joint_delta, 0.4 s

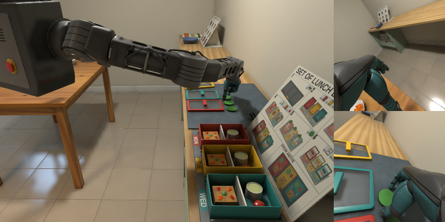R joints 53 63 -60 63 90 -41 -4, 639 -532 24, 3 17 -98, 100 -5 2, 35, tips 15 12 125, 15 81 125, 6 43 74, -10 40 66. L joints 63 112 -55 141 82 -58 39, 380 382 237, 0 0 -100, -100 0 0, 96, tips 15 12 123, 21 -106 124, 4 -106 125, -13 -107 122. Torso joints 320. Base. Camera -469 -824 495, 77 45 -44, 49 -87 -3

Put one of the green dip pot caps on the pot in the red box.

R496498500497501504497494t499507500i499495500m500500500r500500499 L500501500500500500499500 B500500500
